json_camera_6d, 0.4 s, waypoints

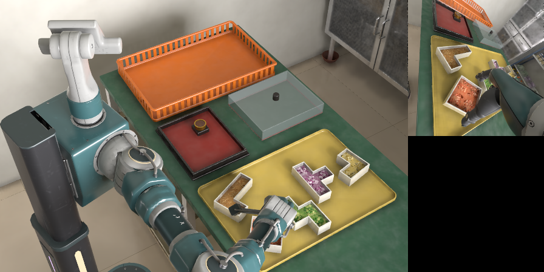R 179 243 1528, 2 69 72, 17 -71 68, 96, tips 15 -12 123, 24 105 124, 6 106 125, -10 40 66, -22 39 60. Base. Camera 1338, -2 -70 -72
{"arm": {"position": [0.179, 0.243, 1.528], "rotation": [-0.985, -0.106, 0.134, 0.170, -0.714, 0.680], "gripper": 0.096, "thumb": [0.015, -0.012, 0.123], "index": [0.024, 0.105, 0.124], "middle": [0.006, 0.106, 0.125], "ring": [-0.010, 0.040, 0.066], "little": [-0.022, 0.039, 0.060]}, "base": [0.000, 0.000, 0.000]}

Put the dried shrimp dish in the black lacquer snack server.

{"arm": {"position": [0.181, 0.258, 1.545], "rotation": [-0.986, -0.104, 0.127, 0.163, -0.709, 0.686], "gripper": 0.096, "thumb": [0.015, -0.012, 0.123], "index": [0.024, 0.104, 0.125], "middle": [0.006, 0.105, 0.125], "ring": [-0.010, 0.040, 0.066], "little": [-0.021, 0.039, 0.060]}, "base": [0.000, 0.000, 0.000]}
